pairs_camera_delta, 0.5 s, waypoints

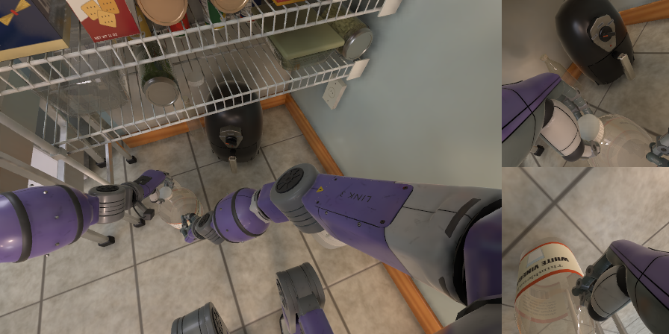R -229 176 722, -67 -39 63, -11 90 43, 0, tips 16 46 117, 26 48 125, 5 47 124, -10 42 60. L -279 83 667, 0 46 89, -21 87 -45, 36, tips 15 -20 124, 24 -70 125, 6 -71 125, -10 -42 57. Camera 921, 0 -47 -88

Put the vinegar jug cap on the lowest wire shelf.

R: position x=-1 y=-2 z=+2 rotation rx=+0.1 ry=+0.0 rz=+0.0 thumb thumb_x=-6 thumb_y=-6 thumb_z=+2 index index_x=+2 index_y=+5 index_z=+1 middle middle_x=+0 middle_y=+3 middle_z=+1 ring ring_x=+0 ring_y=+0 ring_z=+0 | L: position x=-1 y=+3 z=+3 rotation rx=+0.0 ry=-25.9 rz=-49.8 grip=-15 thumb thumb_x=+4 thumb_y=-30 thumb_z=-9 index index_x=-2 index_y=+13 index_z=-3 middle middle_x=+0 middle_y=+13 middle_z=-5 ring ring_x=+0 ring_y=-1 ring_z=-1
